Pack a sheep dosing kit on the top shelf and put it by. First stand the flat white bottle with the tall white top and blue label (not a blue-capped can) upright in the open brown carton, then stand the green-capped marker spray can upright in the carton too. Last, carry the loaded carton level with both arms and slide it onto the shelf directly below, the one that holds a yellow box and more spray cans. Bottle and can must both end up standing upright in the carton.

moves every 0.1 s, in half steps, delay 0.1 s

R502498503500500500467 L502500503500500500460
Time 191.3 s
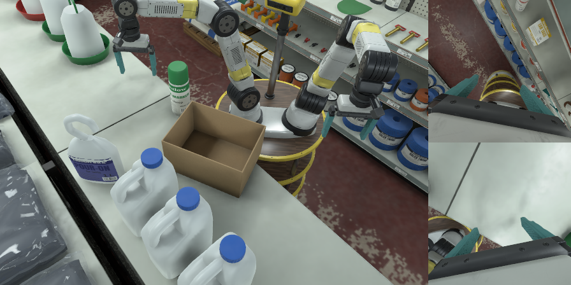C550 R432691494500600500400500509110e510650523 L606691416500600500400500509110e624649498

R501492490496500501500 L497496502496502501460
R496482469487498502500 L490490499489506502460
R493472445477496501500 L480484499482510502500
R491462424468496502500 L472480497476512504500
R488454412463498503500 L466478496473514506460
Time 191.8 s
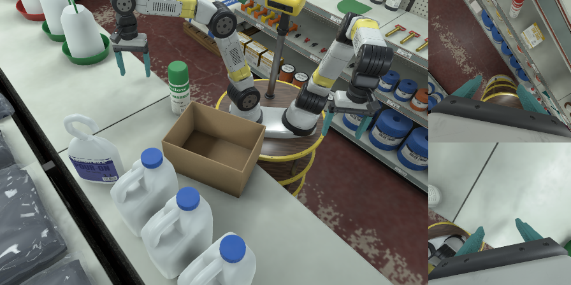C550 R430686485500599488400500507077e508651522 L602688416499600491401500514083e625648502

R487448408462496504500 L463476495473516506460
R488448405462496504500 L460476493471516507472
R488448405461496502500 L460476493469516508500
R490446408461496502500 L463476495472516509500
R490446411461496502500 L465474497472518509500
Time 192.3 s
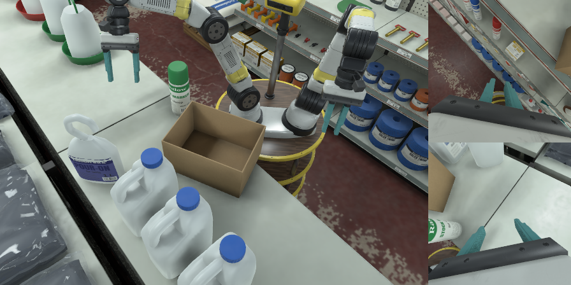C550 R426673459498589455400500504077e500654518 L591682414490593466404500529025e629647513

R491448413461496502500 L468474499473518510500
R491450417462496501500 L469474501473518513500
R492450419461496499500 L469474501473518513500
R492450422460496500500 L469472504474518512500
R494452425460496500500 L467470505475516514500
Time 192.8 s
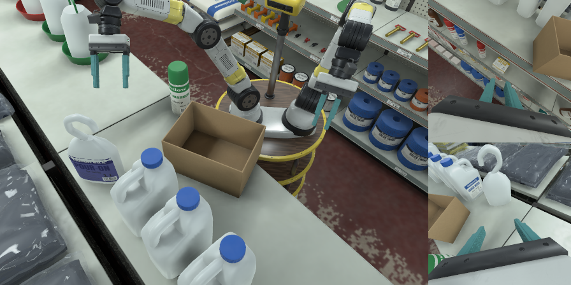C550 R423659435501568427400501500077e494657514 L581675413473580447411500545025e633648525

R496452428462498501500 L464468504474516515500
R496454431461498499500 L459468503475516516500
R497454433461496499500 L454466504475516516500
R496458436461496499500 L453466502475516516500
R500460438461498499500 L456466502476514518500
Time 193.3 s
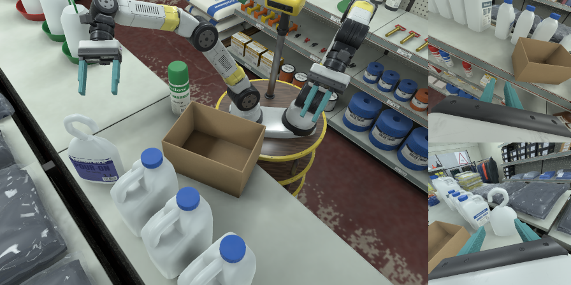C550 R422648417504542409400501496077e491659512 L571668413456563436418500557025e638649533

R502466448466498499500 L463470503480512518500
R503474457471498500500 L469474504483512514500
R502484467476498499500 L475480502486510512500
R503492479483500499500 L483486504491506508500
R503494491490500499500 L492492503494504506500
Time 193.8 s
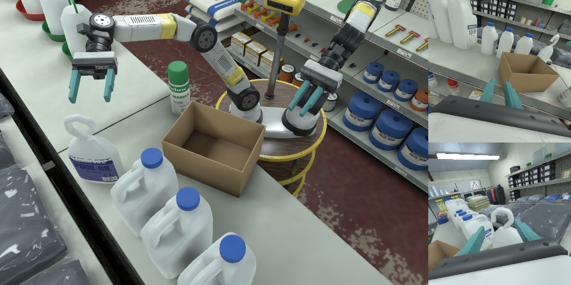C550 R421641403506513401400500494077e490660511 L560661413441545432425500566025e642651534

R503496498
L502498503
hold
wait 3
R508494504 L503498505
hold
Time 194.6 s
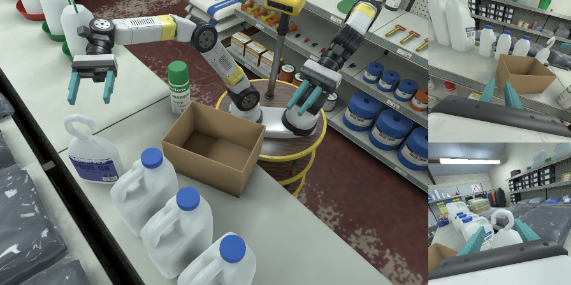C550 R421641401506509401400500494077e490660511 L559660413439541432426500567025e643651534

R505496504498500501500
L504498502
hold
R504498502500500500533
R504498502500506500500
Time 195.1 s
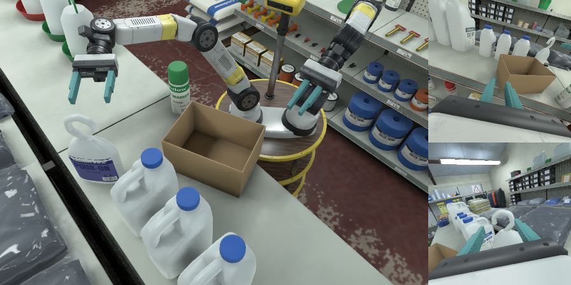C550 R422640402506509401400500494077e491659512 L559660413439541432426500567025e643651534

R503500501500512500500
R502500484498516501500
R497502463498514501500
R498504439500508500500
R497506423
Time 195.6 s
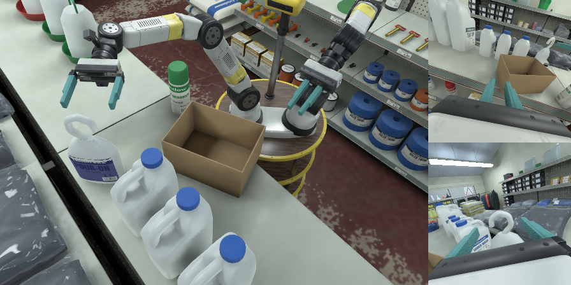C550 R421641396496508400400500504110e495657512 L560659413439541432426500567025e643651534

R498504425
R500502435497500499460
R501500451497500499460
R501500466500500500460
R501498483500502500460
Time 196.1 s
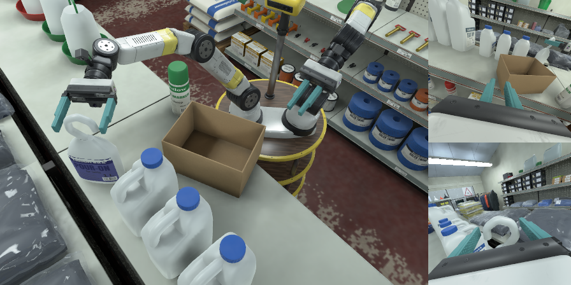C550 R420643377496508400400500504091e488664501 L559660413439541432426500567025e643651534

R502498496498502501490
R503500501498500501490
R503500501500500500490
R503500501500500500490
hold
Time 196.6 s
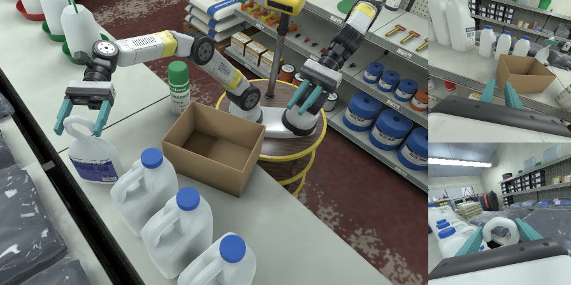C550 R420642376495508400400500505082e487665498 L559659413439541432426500567025e643651534

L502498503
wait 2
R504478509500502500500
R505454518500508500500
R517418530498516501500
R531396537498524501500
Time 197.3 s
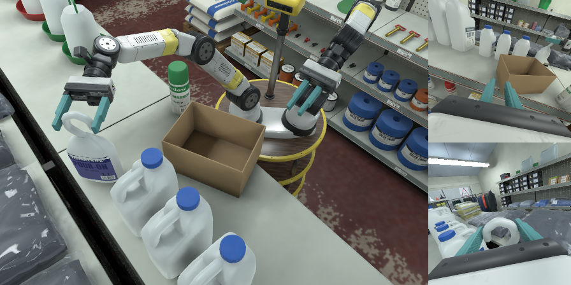C550 R420638377491508401400500509082e488664499 L559660413439542433426500567025e643651534

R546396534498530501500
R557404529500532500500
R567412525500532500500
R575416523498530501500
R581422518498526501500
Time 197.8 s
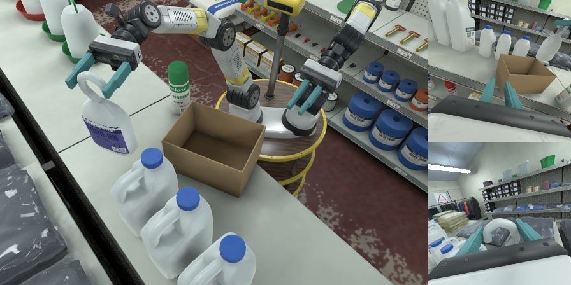C550 R434614385464509407407500536081e506654504 L559659413439541432426500567025e643651535

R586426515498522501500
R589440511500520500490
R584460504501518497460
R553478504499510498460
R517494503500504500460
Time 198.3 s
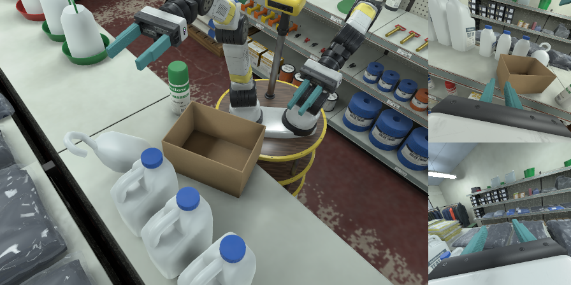C550 R455598387448508415415500552067e518650506 L560659413439541432426500567025e643651534

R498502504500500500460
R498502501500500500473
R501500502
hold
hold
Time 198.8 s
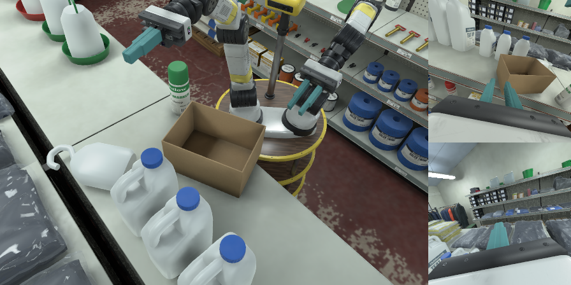C550 R457597387447508416416500554000e519650506 L560659413439541432426500567025e643651534

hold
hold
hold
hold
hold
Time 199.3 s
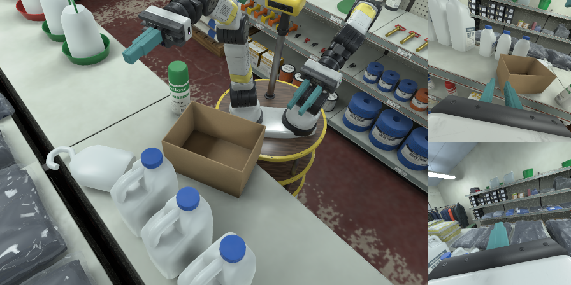C550 R457597387447508416416500554000e519650506 L560659413439541432426500567025e643651534

hold
hold
R501502504500500500540
R495520511507500496540
R485544517513502491540
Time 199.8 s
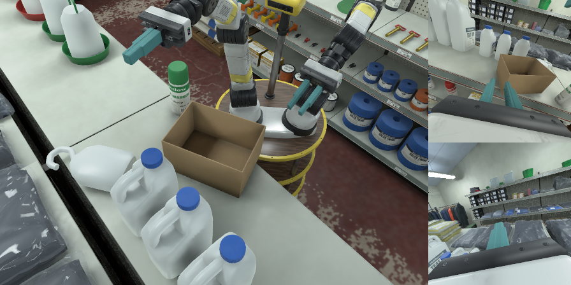C550 R456598387447508416416500554000e519650506 L560659413439541432426500567025e643651534

R477568523521504489540
R471586529525504484540
R470596531527502482540
R469600533528502481540
R470598534530504480525
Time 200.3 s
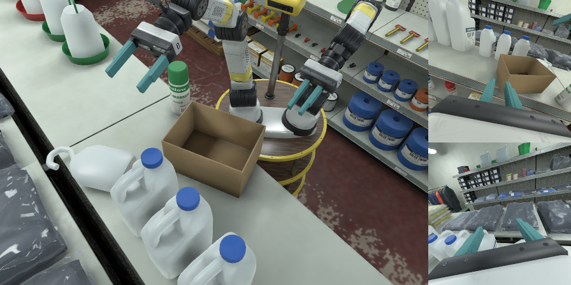C550 R449620394447533422417500556096e518649510 L560659413439541433426500567025e643651534

R469598533530504480500
R470594531526504481500
R475584531524504482500
R482566526520502487500
R488548518515502490500
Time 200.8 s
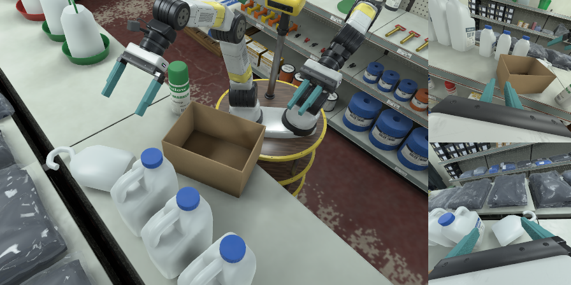C550 R441645401453559435419500558110e516650509 L559659413439541432426500567025e643651534

R495524511
R499506506503500498500
R501498504
hold
hold
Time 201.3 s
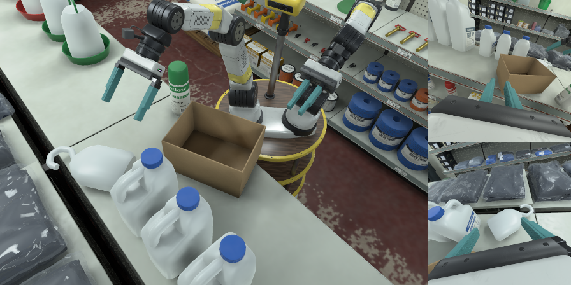C550 R440650403455564438419500559110e514651507 L559659413439541432426500567025e643651534

hold
R501498502
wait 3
R479506509498498501460
R454516514497494502460
R431524519495488503460
R419530519493486504500
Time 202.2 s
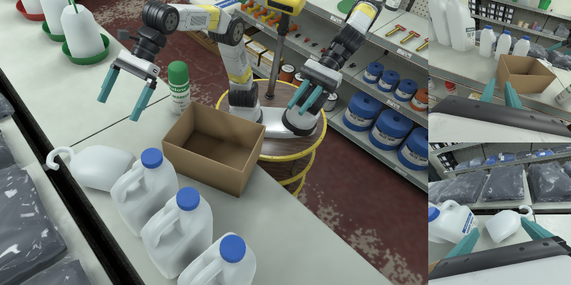C550 R435652404456563437418500557110e513651507 L560659413439541432426500567025e643651534

R412536519493484504460
R410540516493484504460
R411544506491484504460
R415548494491484504460
R420554481493486504475
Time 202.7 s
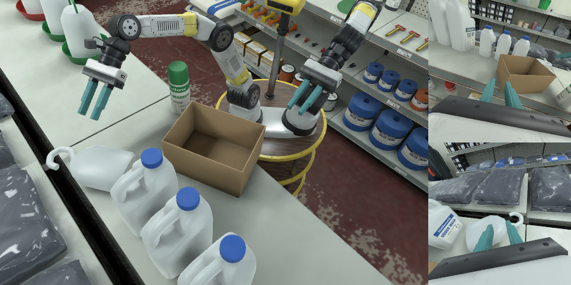C550 R411663407464558427410500544025e502655504 L559659413439541432426500567025e643651534

R428558471495486503500
R442554466494488502500
R455546467494490502500
R470534472497494502500
R480524477497496502500
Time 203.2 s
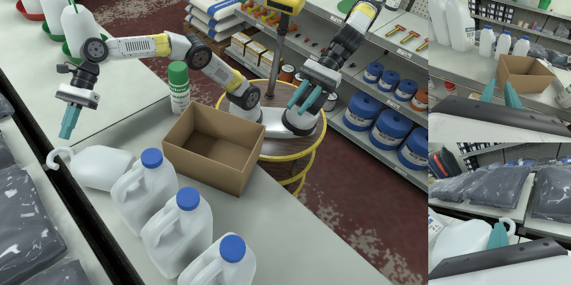C550 R393676400472554420406500534000e484668495 L559659413439541433426500567025e643651534

R492512488
hold
hold
hold
hold
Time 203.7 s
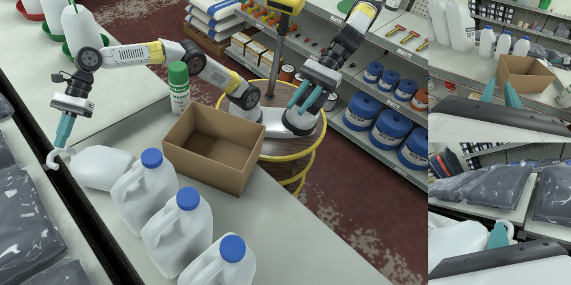C550 R389681396473552419405500531000e480672493 L559659413439541432426500567025e643651534

hold
R499512491
R496526479
R496530472
R496524476500500500500
R498520482
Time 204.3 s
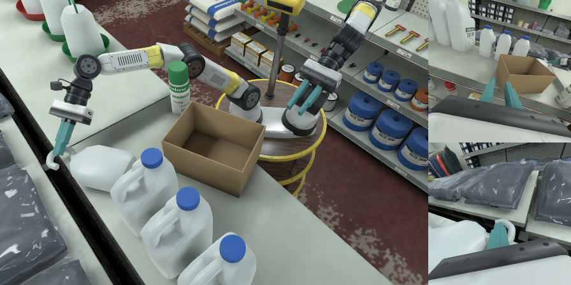C550 R388686392473552419405500531000e479674491 L559659413439541432426500567025e643651534

R499514491500500500500
R506506506502498499500
R510500519506496498500
R518496531509494499500
R525500538511492498500
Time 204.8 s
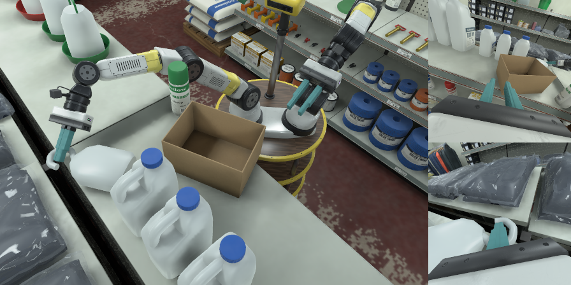C550 R388690391475554420405500530000e478676490 L559659413439541432426500567025e643651535

R533500547512490497500
R538502551514488496500
R541504552517486496500
R541504552519486497500
R541504555519486497500
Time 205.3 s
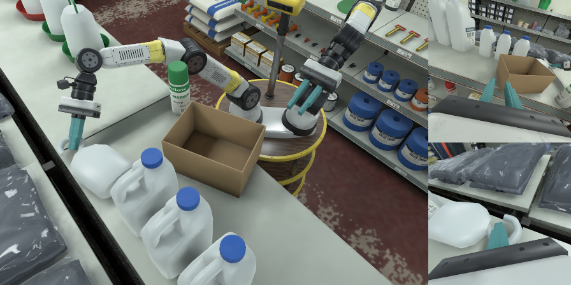C550 R396691402484564425402500520000e481670495 L559659413439541432426500567025e643651534

R543502555517484496500
R541500559515484497500
R541500562513484498500
R542500561509484499500
R540498557504486499500
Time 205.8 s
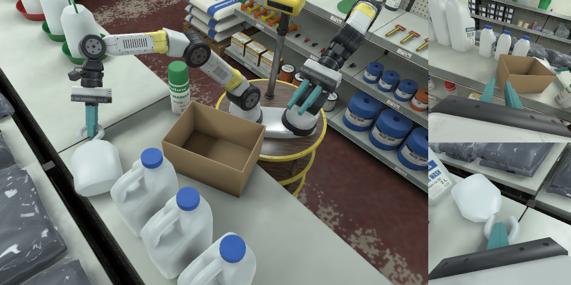C550 R407692417496575434400500506000e485666500 L559659413439541432426500567025e643651534

R538498554503488501500
R537498545502490499500
R533498536500492500500
R524496530498494501500
R513484527
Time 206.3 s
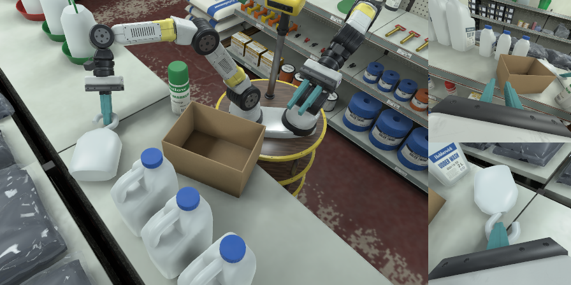C550 R416692429502577436400500496000e493659509 L559659413439541432426500567025e643651534

R504470528
R500456533
R500452536499500498540
R502458532499500498540
R502468525500498500540
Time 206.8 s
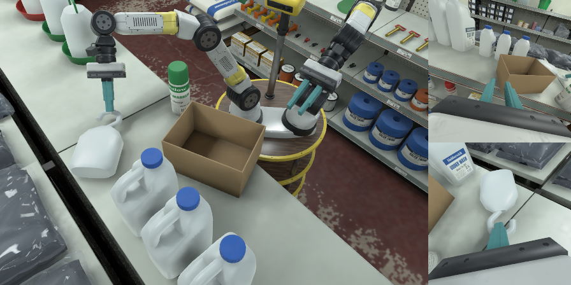C550 R417684438503576435400500495000e494658512 L559659413439541432426500567025e643651534

R502482513500498500540
R502494503500500500540
R503498501500500500540
R504498502500500500540
R502498503500500500540
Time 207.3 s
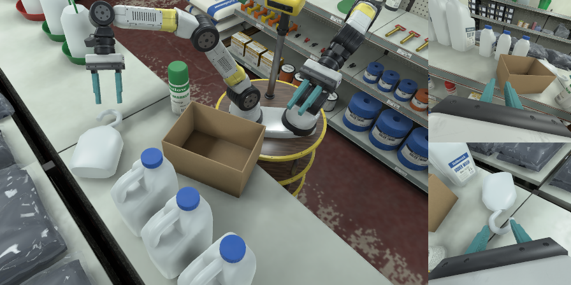C550 R417680441504576436400500494066e492658512 L559659413439541432426500567025e643651534

R504498502498500501525
hold
R504498502500500500500
hold
R501498502
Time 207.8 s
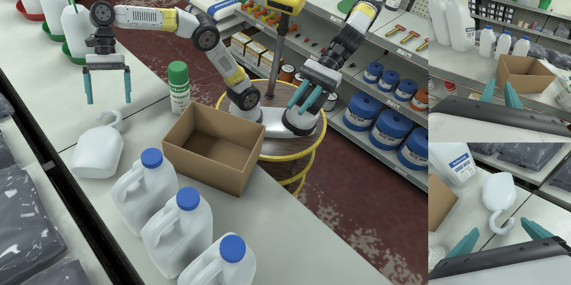C550 R417680441504576435400500494110e493658512 L559659413439541432426500567025e643651534

hold
R503500501
R501512494498506501500
R499526484497512499500
R501536476496514501500
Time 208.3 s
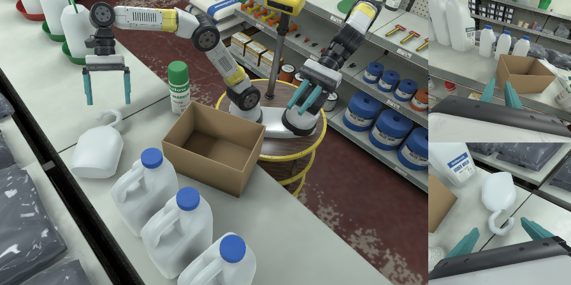C550 R417681440503576435400500496110e494657512 L559659413439541432426500567025e643651534

R497542471496512501500
R499538469498508501500
R500532474500504500460
R501524480500500500460
R500516486500500500460
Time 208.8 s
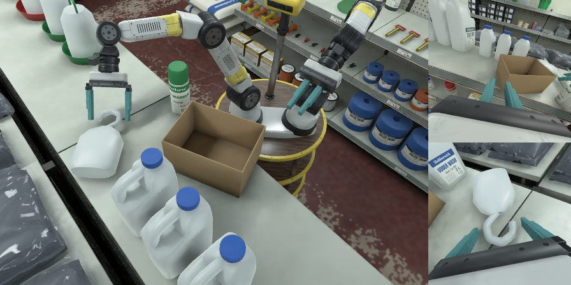C550 R416692432497574433400500505110e498656512 L559659413439541432426500567025e643651534

R503508493
hold
R502498503498500501460
R502496503498500501490
R502496503500500500490
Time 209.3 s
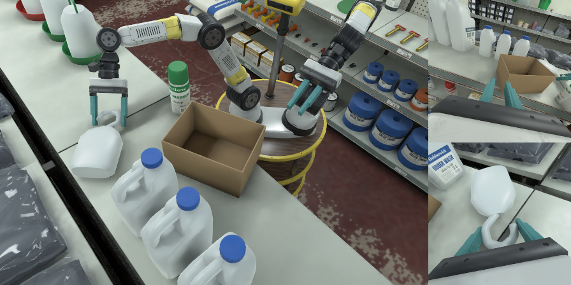C550 R416694429497574433400500505083e497656511 L559659413439541432426500567025e643651534

R502496503501500502490
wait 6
R502494503
hold
hold
hold
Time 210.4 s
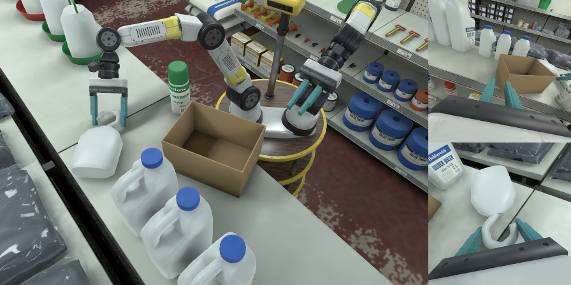C550 R416694429497575434400500505083e497656511 L559659413439541432426500567025e643651534

R502480503498502501500
R501462504496502501500
R501446504494502502500
R499434506494502502500
R498420504491502501500
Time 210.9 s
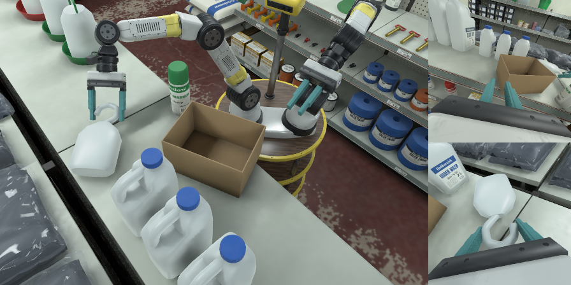C550 R416686429496573432400500505083e497656511 L559659413439541432426500567025e643651534

R498410501487500502500
R502406496485500503500
R508406495485502503500
R516406492484504501500
R524406489482504502500
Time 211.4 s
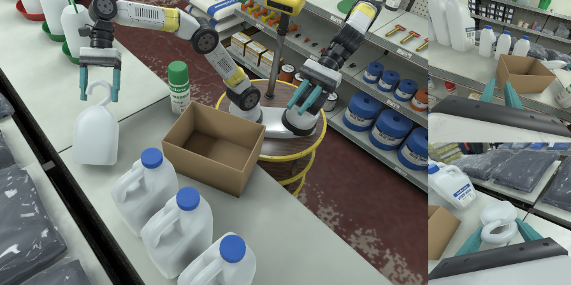C550 R416663428495565424400500506083e492659509 L559659413439541432426500567025e643651534

R533410485484506501500
R541414483485508503500
R547416481485508503500
R553414482485508503500
R556416483485510503500
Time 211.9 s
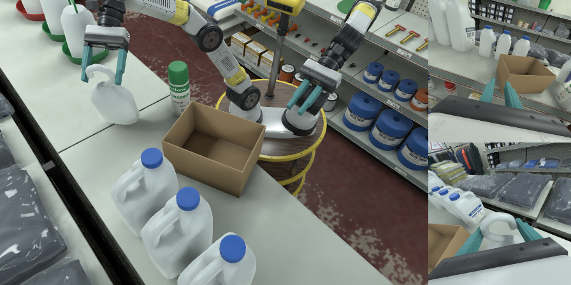C550 R425641423489555417401500513083e495657510 L559659413439541432426500567025e643651534

R557424477487512502500
R560430475488510503500
R561432477488510503500
R562432481488512503500
R566432483488512503500
